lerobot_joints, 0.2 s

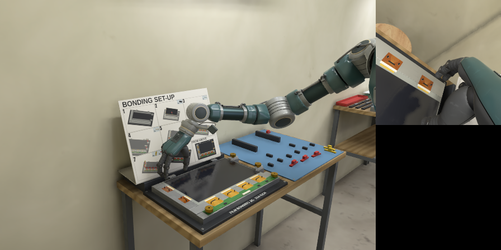R joints 44 26 -30 64 50 -62 -28, 686 -188 86, 3 -8 -100, 80 59 -2, 76, tips 15 3 124, 24 91 125, 6 96 125, -9 41 66, -21 39 59. Torso joints 785. Base. Camera 693 796 565, -5 -95 -30, -100 5 1
{"j1.pos": 43.5, "j2.pos": 25.7, "j3.pos": -30.1, "j4.pos": 64.3, "j5.pos": 49.9, "j6.pos": -62.0, "j7.pos": -27.5, "grip.pos": 79, "thumb_x.pos": 15.3, "thumb_y.pos": 2.6, "thumb_z.pos": 124.4, "index_x.pos": 24.0, "index_y.pos": 91.4, "index_z.pos": 125.4, "middle_x.pos": 5.8, "middle_y.pos": 96.1, "middle_z.pos": 125.3, "ring_x.pos": -9.5, "ring_y.pos": 40.5, "ring_z.pos": 66.3, "little_x.pos": -21.3, "little_y.pos": 38.9, "little_z.pos": 59.4, "t1.pos": 784.7, "forward.pos": 0.0, "left.pos": 0.0, "turn_left.pos": 0.0}

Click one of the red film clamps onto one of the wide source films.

{"j1.pos": 33.6, "j2.pos": 32.3, "j3.pos": -27.2, "j4.pos": 80.5, "j5.pos": 45.0, "j6.pos": -64.0, "j7.pos": -13.0, "grip.pos": 57, "thumb_x.pos": 15.3, "thumb_y.pos": 15.6, "thumb_z.pos": 124.4, "index_x.pos": 24.0, "index_y.pos": 79.4, "index_z.pos": 125.4, "middle_x.pos": 5.8, "middle_y.pos": 84.1, "middle_z.pos": 125.3, "ring_x.pos": -9.5, "ring_y.pos": 40.6, "ring_z.pos": 66.4, "little_x.pos": -21.1, "little_y.pos": 39.1, "little_z.pos": 58.9, "t1.pos": 784.7, "forward.pos": 0.0, "left.pos": -0.1, "turn_left.pos": 0.0}
